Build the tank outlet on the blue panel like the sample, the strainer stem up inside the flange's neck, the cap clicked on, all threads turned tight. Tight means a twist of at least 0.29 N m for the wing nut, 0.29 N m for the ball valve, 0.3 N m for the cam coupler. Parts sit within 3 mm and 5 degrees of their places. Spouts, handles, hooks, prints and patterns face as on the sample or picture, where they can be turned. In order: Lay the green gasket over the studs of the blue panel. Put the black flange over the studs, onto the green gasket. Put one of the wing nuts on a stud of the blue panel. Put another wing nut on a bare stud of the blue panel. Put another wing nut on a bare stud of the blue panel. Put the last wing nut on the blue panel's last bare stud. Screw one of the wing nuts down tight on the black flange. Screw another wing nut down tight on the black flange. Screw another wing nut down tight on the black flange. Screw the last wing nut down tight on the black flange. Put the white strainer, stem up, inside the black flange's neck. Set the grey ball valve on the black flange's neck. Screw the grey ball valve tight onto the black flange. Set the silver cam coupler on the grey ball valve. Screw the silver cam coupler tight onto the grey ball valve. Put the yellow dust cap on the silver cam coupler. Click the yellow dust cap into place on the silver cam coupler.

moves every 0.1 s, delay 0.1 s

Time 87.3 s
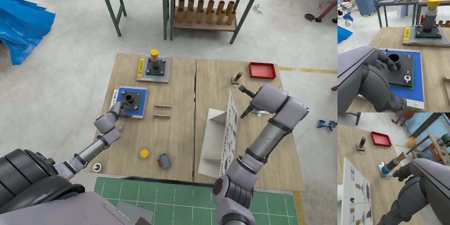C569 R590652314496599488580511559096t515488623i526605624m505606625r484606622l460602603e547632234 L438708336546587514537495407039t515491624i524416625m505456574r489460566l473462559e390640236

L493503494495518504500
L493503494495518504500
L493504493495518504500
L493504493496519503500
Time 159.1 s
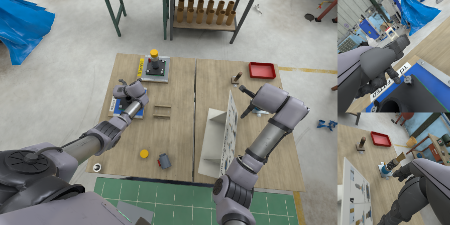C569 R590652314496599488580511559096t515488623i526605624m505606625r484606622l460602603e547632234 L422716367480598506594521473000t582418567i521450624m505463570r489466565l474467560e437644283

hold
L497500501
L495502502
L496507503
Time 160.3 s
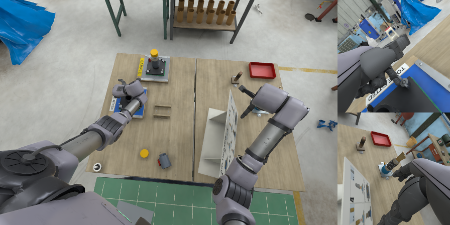C569 R590652314496599488580511559096t515488623i526605624m505606625r484606622l460602603e547632234 L419720370480598506594521473000t582418567i520454622m505463570r489466565l474467560e439641289

L502499513
hold
hold
hold
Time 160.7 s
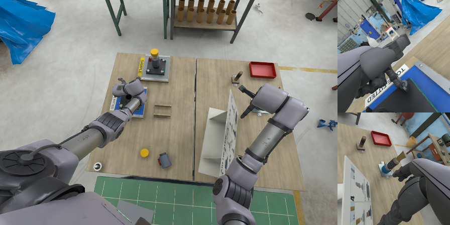C569 R590652314496599487580511559096t515488623i526605624m505606625r484606622l460602603e547632234 L419720371479598505594522473000t582418567i520458621m505463570r489466565l474467560e441639292

L505498511500503499500
L505498512500506499500
L506499514501507499500
L507499517501507499500
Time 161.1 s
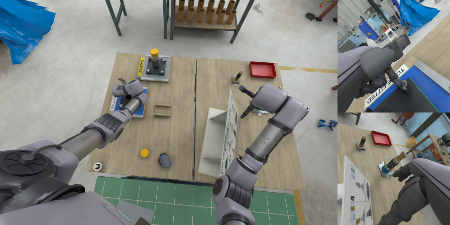C569 R590652314496599487580511559096t515488623i526605624m505606625r484606622l460602603e547632234 L419720371479598506593521470000t582418567i520458621m505463570r489466565l474467560e440640290

L508498519500508499500
L509498520500508499500
hold
Lt499500500
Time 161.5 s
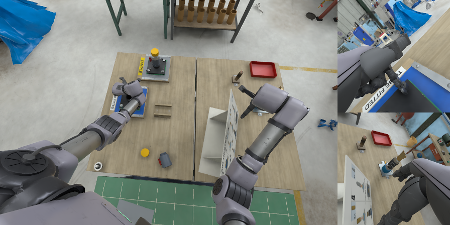C569 R589653314495599487580511558096t515488623i526605624m505606625r484606622l460602603e547632234 L418720373479598507590522462000t582418567i520458620m505463570r489466565l474467560e438641289

hold
Lt499500500
L511498515t499500500
L507498507
L504497498t499500500
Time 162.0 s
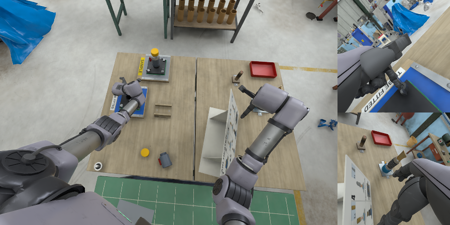C569 R589653314495599487580511558096t515488623i526605624m505606625r484606622l460602603e547632235 L418720373479598508589522461000t581418567i520459620m505463570r489466565l474467560e438641289

L502493494500503499500t502501500
L500489493500504500500
L499484494500505500500
L500484496499505500500
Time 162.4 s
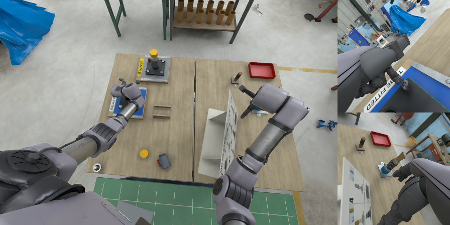C569 R590652314496599488580511559096t515488623i526605624m505606625r484606622l460602603e547632234 L419718370481598510588521458000t582418567i521450624m505463570r489466565l474467560e432645281

L500489498499505500500
L500496499500505500500
L500501498500505500500
L501502499500505500500
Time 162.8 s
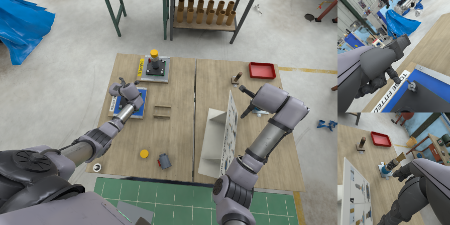C569 R590652314496599488580511559096t515488623i526605624m505606625r484606622l460602603e547632234 L419713369482598511585521452000t583418567i521450624m505463570r489466565l474467560e427647276

L500507500500505500500
L499513501500505500500
L500516503500505500500
L501513505500505500500
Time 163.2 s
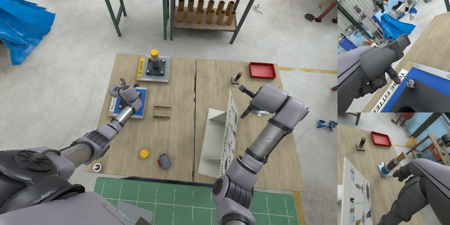C569 R590652314496599488580511559096t515488623i526605624m505606625r484606622l460602603e547632234 L419716369482598512581521446000t583418567i521450624m505463570r489466565l474467560e426647275

L500508507
L499503506
L501500507
L503500508
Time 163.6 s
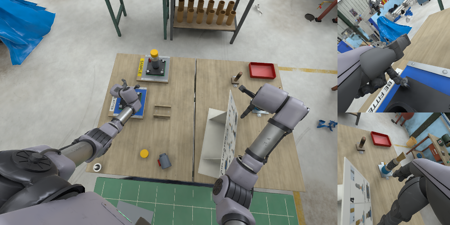C569 R590652314496599488580511559096t515488623i526605624m505606625r484606622l460602603e547632234 L418720371483598512579521442000t583418567i521452623m505463570r489466565l474467560e428646278

L505499510
L507499511
L509499513
L511498515
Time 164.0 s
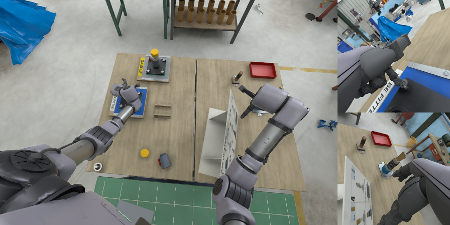C569 R590652314496599487580511559096t515488623i526605624m505606625r484606622l460602603e547632234 L418720372482598512579521442000t583418567i520456622m505463570r489466565l474467560e429646280

L513498517
L515498518
hold
L516498517
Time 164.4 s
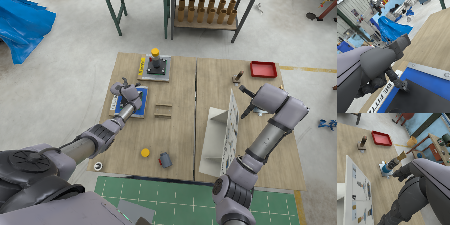C569 R589653314495599487580511558096t515488623i526605624m505606625r484606622l460602603e547632234 L418720373481598511579522443000t583418567i520459620m505463570r489466565l474467560e431645282

hold
Lt499499500
hold
L515498515t499499500
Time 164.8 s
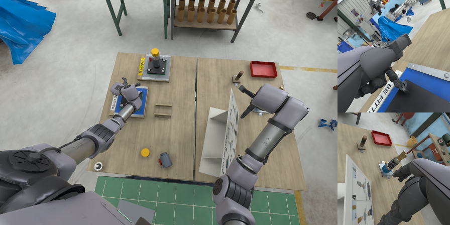C569 R589653314495599487580511558096t515488623i526605624m505606625r484606622l460602603e547632235 L418720373481598512579522443000t582418567i520459620m505463570r489466565l474467560e431645282

L509499509500501499500t498500500
L503500502500500500500t499500500
L501495501
L501488502t499500500
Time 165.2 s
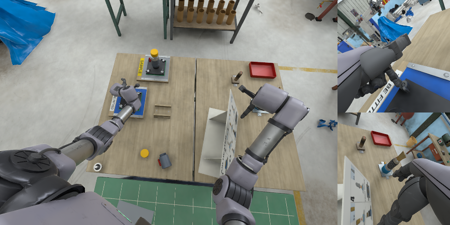C569 R590652314496599487580511558096t515488623i526605624m505606625r484606622l460602603e547632234 L418720372482598512579522443000t581417568i520456621m505463570r489466565l474467560e429646280

L501482504t502501500
L501481504
L501487503
hold
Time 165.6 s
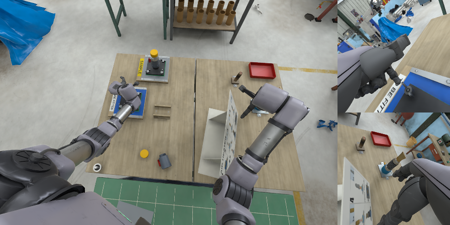C569 R590652314496599488580511559096t515488623i526605624m505606625r484606622l460602603e547632234 L418714373482598512579522443000t582418567i521451624m505463570r489466565l474467560e426646278

hold
hold
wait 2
L502502492
L503504486
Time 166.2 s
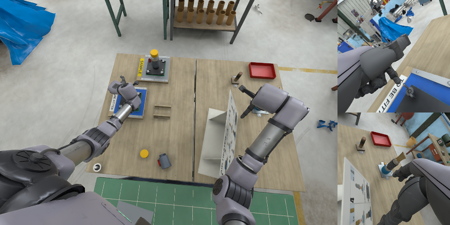C569 R590652314496599488580511559096t515488623i526605624m505606625r484606622l460602603e547632234 L418714373482598512579522443000t583418567i521450624m505463570r489466565l474467560e426646278

L502509488
L500513496
L501514503
L501512506
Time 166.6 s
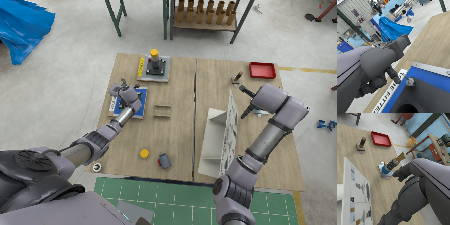C569 R590652314496599488580511559096t515488623i526605624m505606625r484606622l460602603e547632234 L418717369481598512579522443000t583418567i521450624m505463570r489466565l474467560e426647275

L501507507
L500502507
L501500507
L503500507
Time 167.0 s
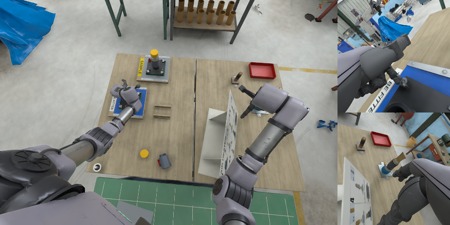C569 R590652314496599488580511559096t515488623i526605624m505606625r484606622l460602603e547632234 L419720371481598512579522443000t583418567i521451624m505463570r489466565l474467560e429646278

L505499509
L507499510
L509499512
L511499514
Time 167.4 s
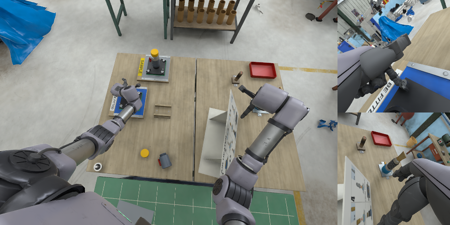C569 R590652314496599487580511559096t515488623i526605624m505606625r484606622l460602603e547632234 L418720372481597511579522443000t583418567i520455622m505463570r489466565l474467560e431645281

L513499516
L514498517
L515498517t499500500
hold
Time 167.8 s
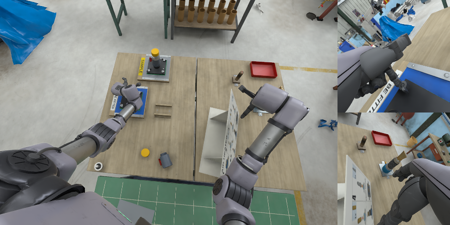C569 R589653314495599487580511558096t515488623i526605624m505606625r484606622l460602603e547632234 L418720373480597511579523444000t583418567i520457621m505463570r489466565l474467560e432644283

Lt498499500
Lt498499500
L515498514t498499500
L510498506
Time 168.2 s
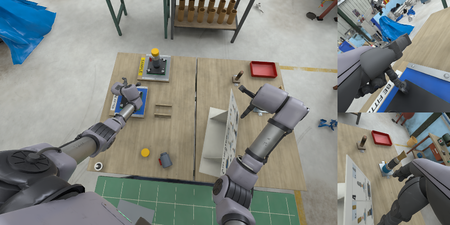C569 R589653314495599487580511558096t515488623i526605624m505606625r484606622l460602603e547632234 L418720374480597511579523444000t581418567i520458621m505463570r489466565l474467560e432644283

L505497496
L503492493t502501499
L502486494499501500500t503501500
L503482498498507500500
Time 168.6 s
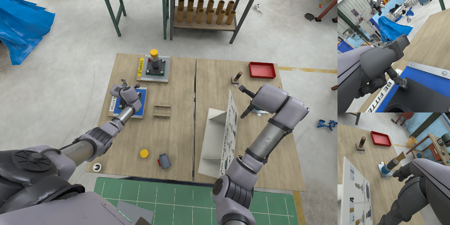C569 R590652314496599488580511558096t515488623i526605624m505606625r484606622l460602603e547632234 L419719371482598512579522443000t580417567i521450624m505463570r489466565l474467560e428646278

L505483501497513499500
L508489503498518499500
L510495504498519499500
L511499503498519498500
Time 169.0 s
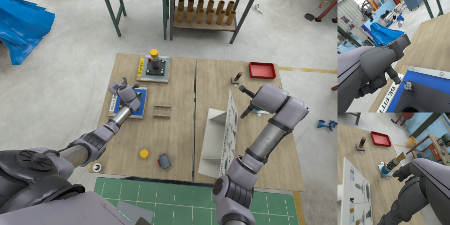C569 R590652314496599488580511559096t515488623i526605624m505606625r484606622l460602603e547632234 L421713371485598512569520431000t583418567i521450624m505463570r489466565l474467560e422648273

L511498505498519498500
L511499505498520498500
L511499505498520498500
L511499503499520498500
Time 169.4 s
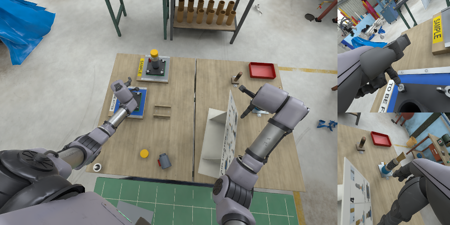C569 R590652314496599488580511559096t515488623i526605624m505606625r484606622l460602603e547632234 L425712373490599513548516414000t583418567i521450624m505463570r489466565l474467560e417647270

L511499503499520499500
L511499503500520499500
L512499504500519499500
L512500503500519498500
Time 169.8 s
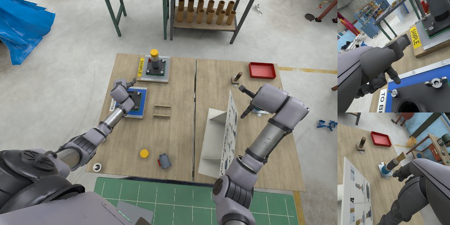C569 R590652314496599488580511559096t515488623i526605624m505606625r484606622l460602603e547632234 L430712374496599513522514403000t583418567i521450624m505463570r489466565l474467560e413647269

L512500503500520498500
L512500503501520499500
L512500503502519499500
L514500502503520499500
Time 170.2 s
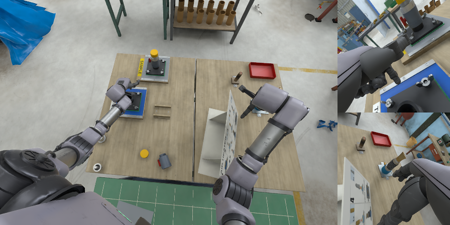C569 R590652314496599488580511559096t515488623i526605624m505606625r484606622l460602603e547632234 L435712376501599514494514401000t583418567i521450624m505463570r489466565l474467560e410646270

L513500501503520500500
L513500501504519500500
L513500501505518500500
L513501500505517500500
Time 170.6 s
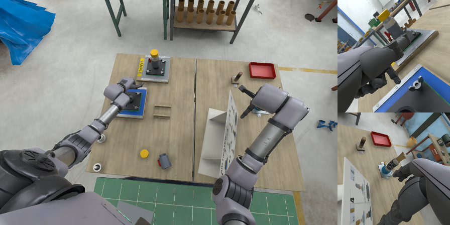C569 R590652314496599488580511559096t515488623i526605624m505606625r484606622l460602603e547632234 L441712376506598518468519407000t583418567i521450624m505463570r489466565l474467560e409645271

L512502499505516500500
L511502498505514500500
L508501498503510500500
L504501499502506500500t499500500
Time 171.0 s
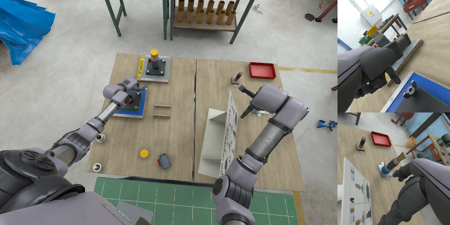C569 R590652314496599488580511559096t515488623i526605624m505606625r484606622l460602603e547632234 L446712376510597523448525418000t583418567i521450624m505463570r489466565l474467560e408644273

L501500500
Lt498499500
Lt498499500
L500501500
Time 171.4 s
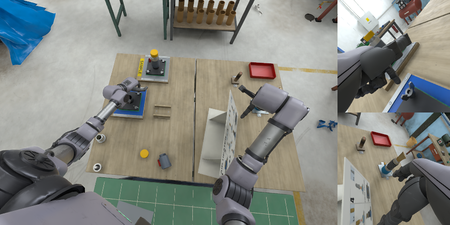C569 R590652314496599488580511559096t515488623i526605624m505606625r484606622l460602603e547632234 L448713376512596525444527422000t581418567i521450624m505463570r489466565l474467560e407644273

L501508500499500500500
L502516500t502501500
L503518498
L503514496
